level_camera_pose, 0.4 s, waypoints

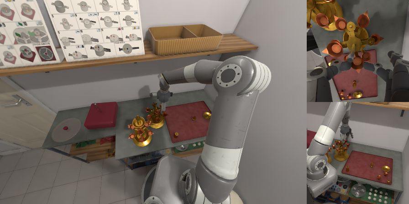R 74 677 520, -1 100 2, -1 -2 100, 31, tips 0 -29 158, 30 94 177, 0 24 161, -30 99 175. Base. Head 18 50. Camera 908, 0 77 64, 100 0 0
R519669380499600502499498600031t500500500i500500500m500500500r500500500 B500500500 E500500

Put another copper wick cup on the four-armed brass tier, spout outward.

R518668380500600502499498600041t500494500m500506500r500501500
